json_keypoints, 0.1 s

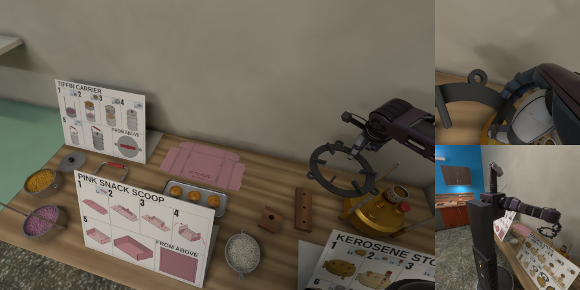R 459 -461 253, -17 15 -97, 61 -76 -22, 36, tips 13 15 105, 21 64 105, 6 64 105, -9 36 47, -18 35 43. Base. Camera 127 -11 760, 62 -5 -78, -8 -100 0
{"arm": {"points": [479.5, -478.4, 370.0, 442.2, -439.6, 259.2, 476.3, -482.3, 246.9], "thumb": [13.4, 15.4, 104.6], "index": [20.7, 63.9, 105.1], "middle": [6.1, 64.2, 104.8], "ring": [-8.8, 35.6, 46.8], "little": [-18.3, 35.3, 42.9]}, "base": [0.0, 0.0, 0.000]}

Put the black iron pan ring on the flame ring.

{"arm": {"points": [462.0, -515.6, 386.6, 429.0, -479.8, 275.1, 453.3, -511.3, 265.3], "thumb": [16.2, 53.3, 88.6], "index": [18.4, 44.8, 100.1], "middle": [4.8, 43.1, 97.2], "ring": [-9.0, 35.8, 46.5], "little": [-18.0, 35.3, 42.9]}, "base": [0.0, 0.1, 0.000]}
